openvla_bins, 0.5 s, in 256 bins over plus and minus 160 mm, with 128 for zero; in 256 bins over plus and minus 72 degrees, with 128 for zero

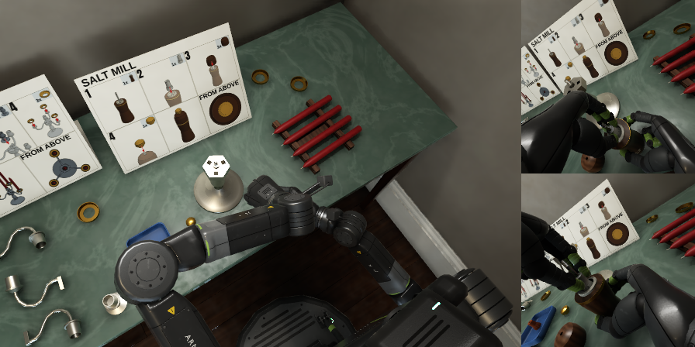R 19 93 1053, -94 27 19, -18 -90 40, 38, tips 15 20 124, 24 72 125, 7 74 125, -10 43 56, -22 42 51. L 19 65 986, 2 35 94, 64 71 -28, 8, tips 15 -32 124, 24 -55 126, 7 -55 125, -10 -43 57, -22 -42 52. Base. Camera 1055, 6 -41 -91

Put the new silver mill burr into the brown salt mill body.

128 128 128 128 128 128 62 130 128 128 128 128 128 128 128 128 128 128 128 128 128 128 130 121 113 128 128 128 65 128 135 128 128 116 127 128 118 128 128 128 130 128 128 130 128 128 128
